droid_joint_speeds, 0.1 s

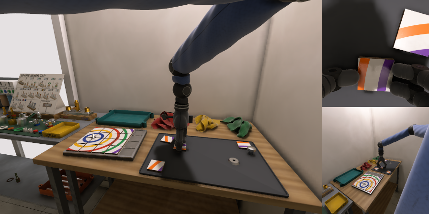R joints 104 43 -120 101 -68 7 124, 775 -299 14, 0 1 -100, 92 38 0, 46, tips 0 -35 159, 15 33 160, -15 33 160. Torso joints 634. Base. Camera 225 -571 390, 79 54 -29, 56 -83 -1

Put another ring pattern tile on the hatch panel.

[0.01, 0.01, 0.01, 0.03, -0.01, 0.00, 0.02, 0.80, 0.000, 0.000, 0.000, 0.000, 0.000, 0.000, 0.000, 0.000, 0.000, 0.000, 0.000, 0.000, 0.00]
